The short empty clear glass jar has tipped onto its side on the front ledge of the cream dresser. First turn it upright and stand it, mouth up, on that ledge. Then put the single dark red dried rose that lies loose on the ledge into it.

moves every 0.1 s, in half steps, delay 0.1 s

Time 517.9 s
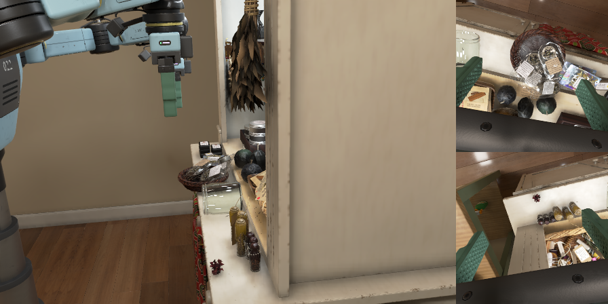C518 R472539438500600499488501599110e435497374 L460563553500600492485508599110e399515600

L509538430470486496500e504514498
L509540424466482498500e504518498
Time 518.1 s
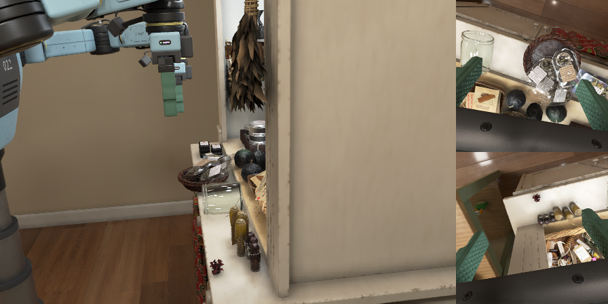C518 R472539438500600499488501599110e435497374 L461567546502598483481517597110e399516599

L507538416460478501500e506520496
L507536410458476503500e502524498
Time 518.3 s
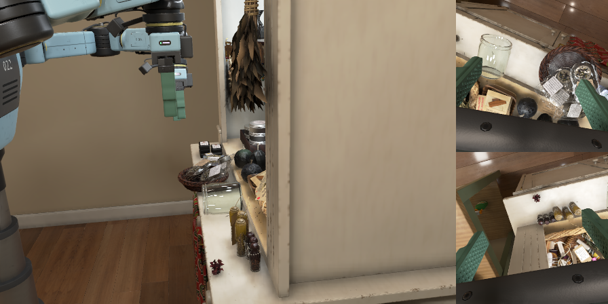C518 R472539438500600499488501599110e435497374 L461571538504596471475529592110e400518599

L505532408454472505500e504528496
L505528408452466509500e506528494
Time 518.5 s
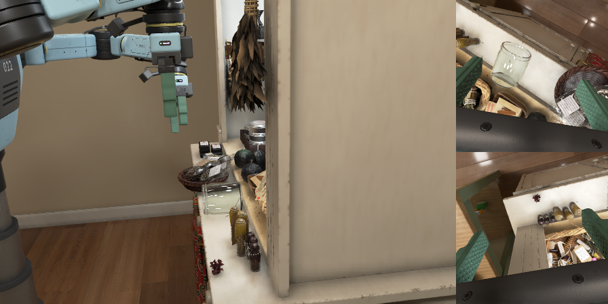C518 R472539438500600499488501599110e435497374 L462575528506590457467542584110e401520598

L507524412450462511500e504532494
L509520418450460513500e502532494
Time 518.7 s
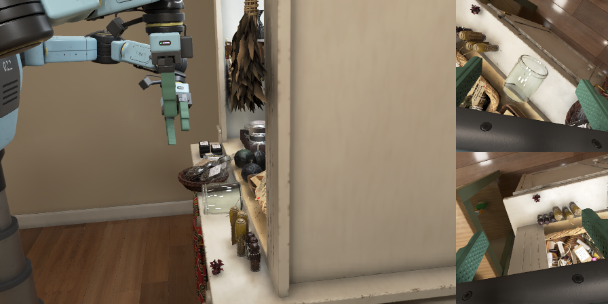C518 R472539438500600499488501599110e435497374 L462578518509582443455555571110e401523598

L511516426448456517500e502530494
L511516436448452521500e502528494
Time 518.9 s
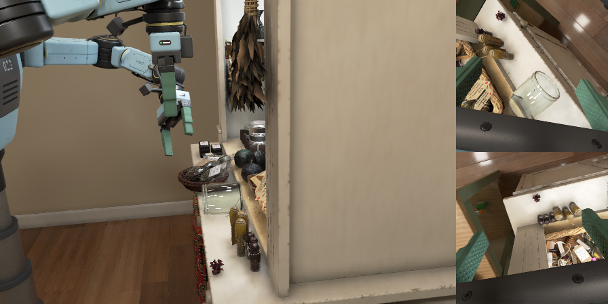C518 R472539438500600499488501599110e435497374 L463580509515570431443563552110e402527597

L515516448450450523500e500532494
L517518462452448523500e498534494
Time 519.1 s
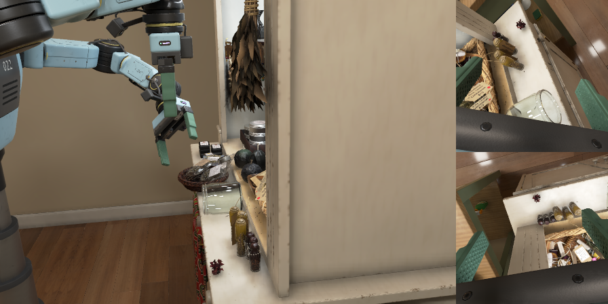C518 R472539438500600499488501599110e435497374 L464582502523558422430566528110e402530596

L518520476454446525500
L518524490456446527500
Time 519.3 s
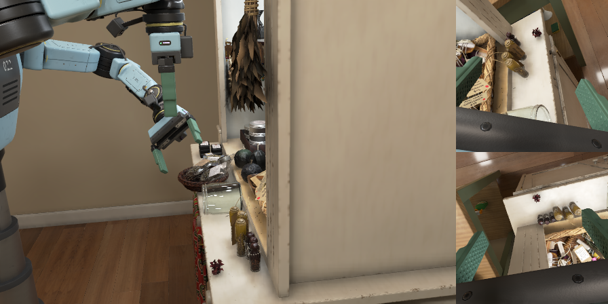C518 R472539438500600499488501599110e435497374 L466584497534546418421562503110e402533596

L518528500460448525500
L516534510464448525500
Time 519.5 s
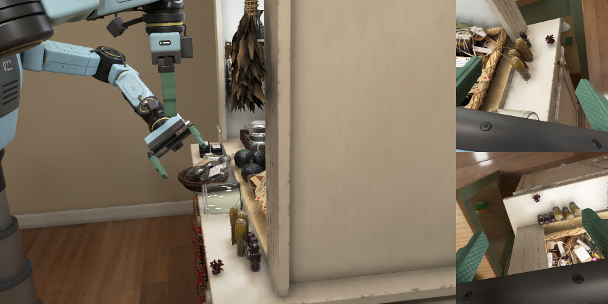C518 R472539438500600499488501599110e435497374 L468586496546537419417551477110e402536595

L512538520468448524500
L506540528472452522500e494528494
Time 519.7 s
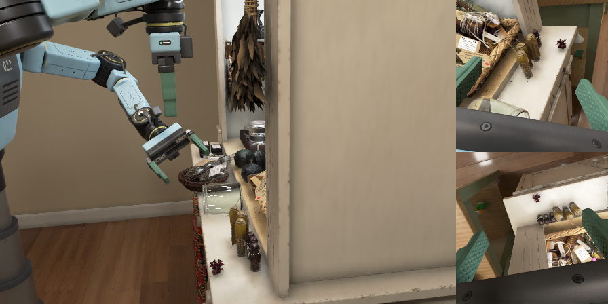C518 R472539438500600499488501599110e435497374 L470590497558532425420539455110e402540594

L502540532474454518500e494526494
L498540534478458516500e496520494
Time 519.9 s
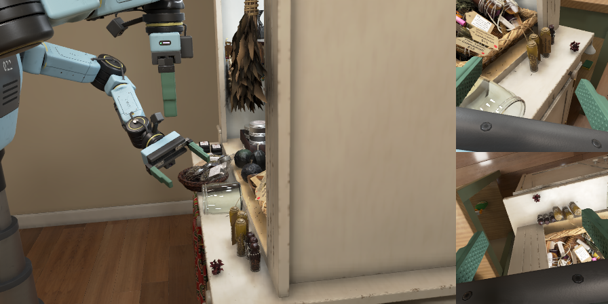C518 R472539438500600499488501599110e435497374 L471594500568530433427526437110e401543593

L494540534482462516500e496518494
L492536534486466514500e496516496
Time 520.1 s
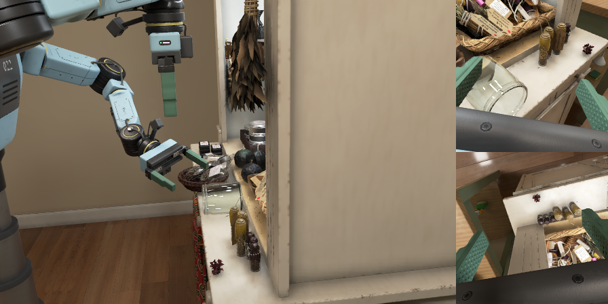C518 R472539438500600499488501599110e435497374 L471598503576530442437515424110e400545593

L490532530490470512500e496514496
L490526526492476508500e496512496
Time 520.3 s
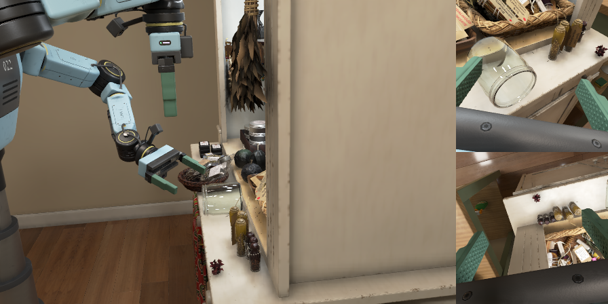C518 R472539438500600499488501599110e435497374 L470603507581531451447507416110e400547592

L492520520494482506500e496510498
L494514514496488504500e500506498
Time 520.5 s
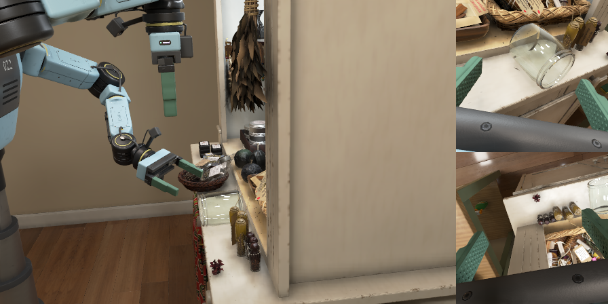C518 R472539438500600499488501599110e435497374 L469605510585533458455503411110e399548592

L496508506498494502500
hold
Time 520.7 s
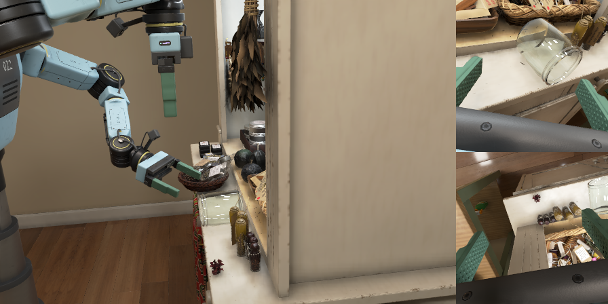C518 R472539438500600499488501599110e435497374 L468607512586534462459501409110e399549592

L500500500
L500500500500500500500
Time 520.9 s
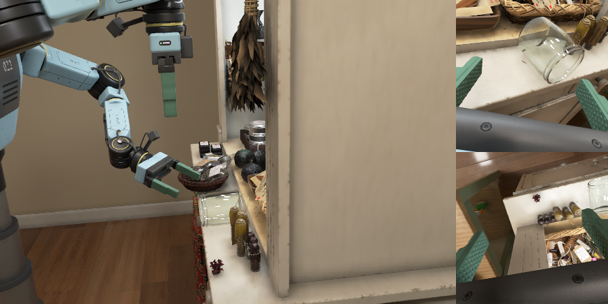C518 R472539438500600499488501599110e435497374 L468608512586534462460500408110e399549592

hold
L502500498500498500500
L504502490500494498500
L508506482498488494500
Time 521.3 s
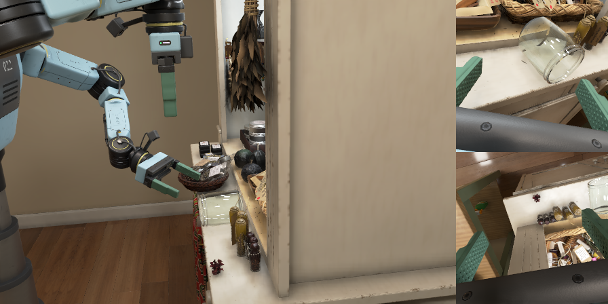C518 R472539438500600499488501599110e435497374 L468608512586534463460500408110e399549591

L512510470498480488500
L515512460498474486500
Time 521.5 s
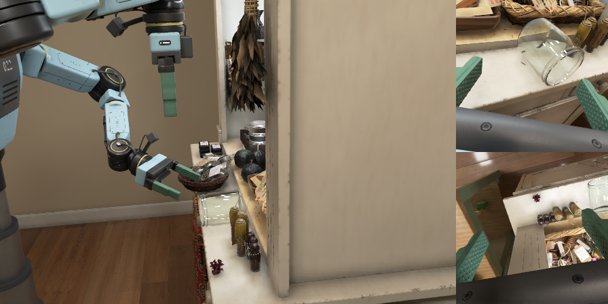C518 R472539438500600499488501599110e435497374 L469608510588532466464500407110e401552589

L515512452498470484500
L517512450498468482500
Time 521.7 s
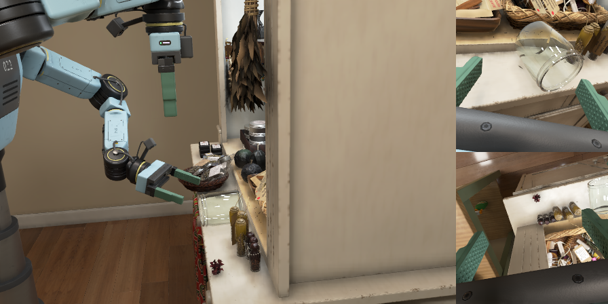C518 R472539438500600499488501599110e435497374 L471610506593527475473501404110e403558582

L515514450498466482500
L517514454498468484494
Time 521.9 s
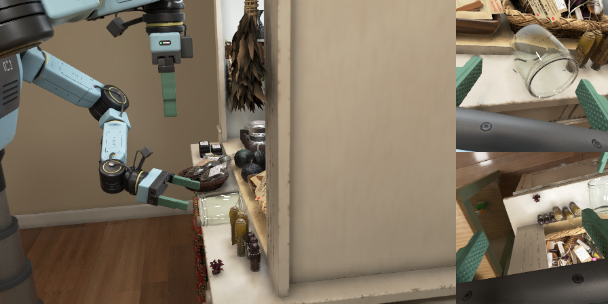C518 R472539438500600499488501599110e435497374 L473611500597521486485502401110e405565573

L519514460498468486500
L526514470498468486500
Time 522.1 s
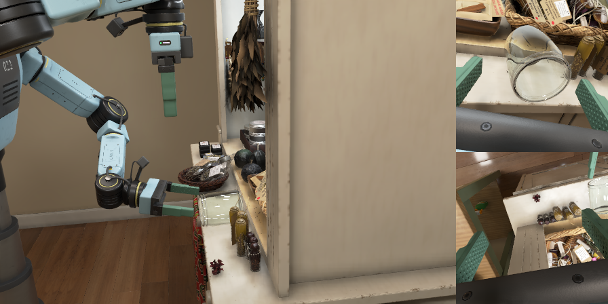C518 R472539438500600499488501599110e435497374 L474613495599515498498502400110e406572562

L538512489498470492500e509518418
L550512509500474498500e513502438
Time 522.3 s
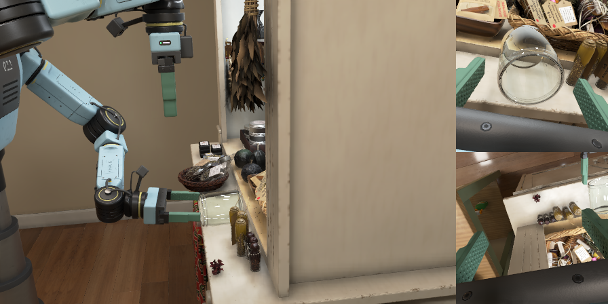C518 R472539438500600499488501599110e435497374 L477614492599510510510501401104e406576551

L560510519500484500500
L560510517500492500500
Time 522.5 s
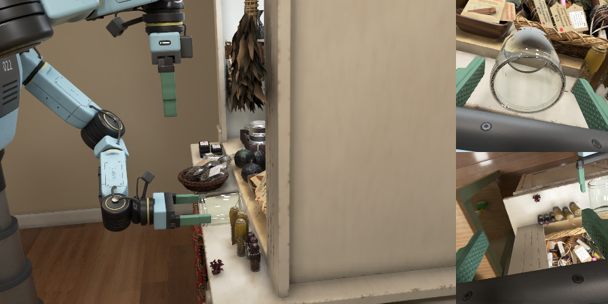C518 R472539438500600499488501599110e435497374 L483616492598509520520500402104e407577544

L550506513
L534502508
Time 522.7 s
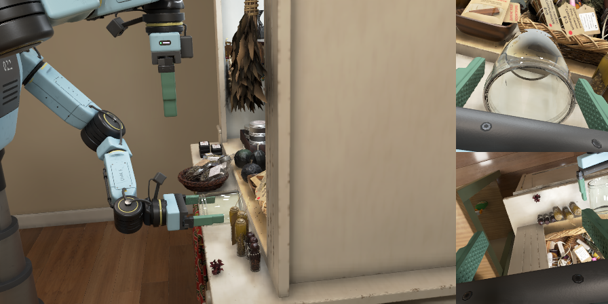C518 R472539438500600499488501599110e435497374 L489617494597508524524500403104e409576540

L518502506
hold
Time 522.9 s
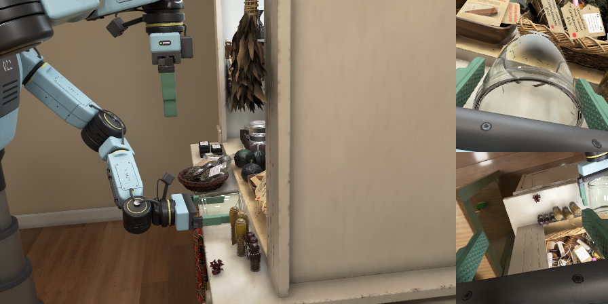C518 R472539438500600499488501599110e435497374 L493617495597508524524500403104e410575539

hold
L498500498500500500460
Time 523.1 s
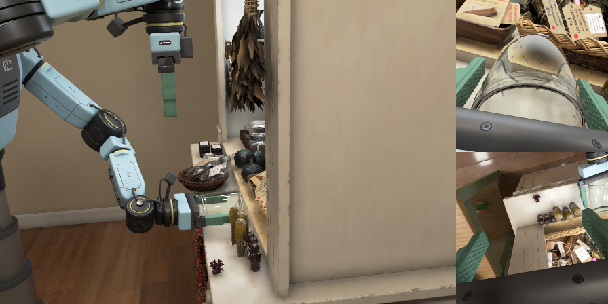C518 R472539438500600499488501599110e435497374 L494617495597508524524500403104e410575538

L500500500500500500460
L500500500500500500460
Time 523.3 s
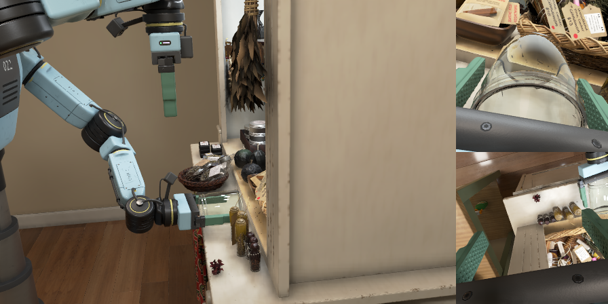C518 R472539438500600499488501599110e435497374 L494617495597508524524500403104e410575538

L500500500500500500460
L500500500500500500490
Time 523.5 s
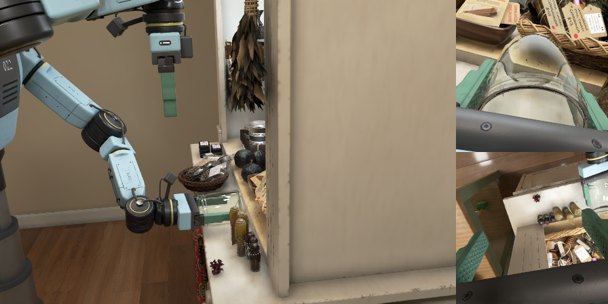C518 R472539438500600499488501599110e435497374 L494617495597508524524500403084e410575538

L500500500500500500490
L500500500500500500490
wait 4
L500492500498500506500
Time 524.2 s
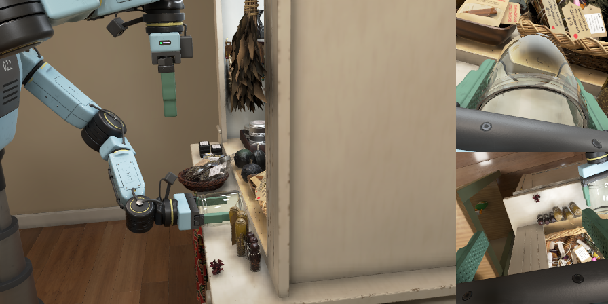C518 R472539438500600499488501599110e435497374 L494617495597508524524500403084e410575538

L500484500496500514500
L500480502494500522500
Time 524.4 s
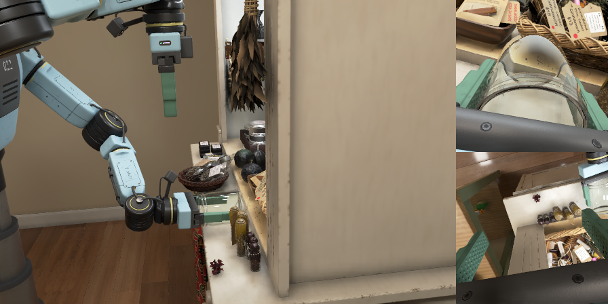C518 R472539438500600499488501599110e435497374 L494617495596512524524500403084e410575539

L500484500492500528500
L500486500490500532500
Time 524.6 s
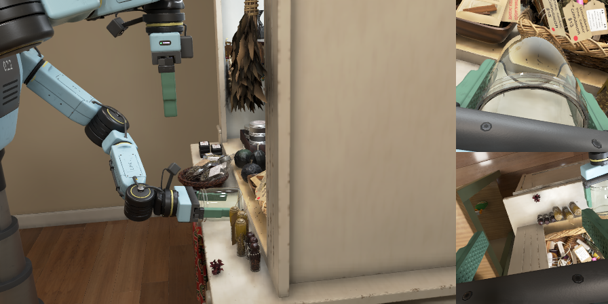C518 R472539438500600499488501599110e435497374 L494615495595521523524500403084e411573543

L498490498491500536500
L498492500491500536500e518476520
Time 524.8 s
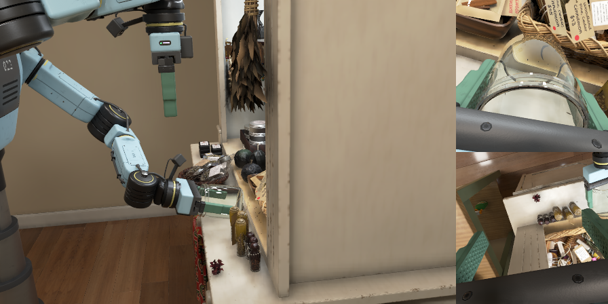C518 R472539438500600499488501599110e435497374 L494613495591534522524500403084e412571546

L498494500491500536500
L498496500493500536500
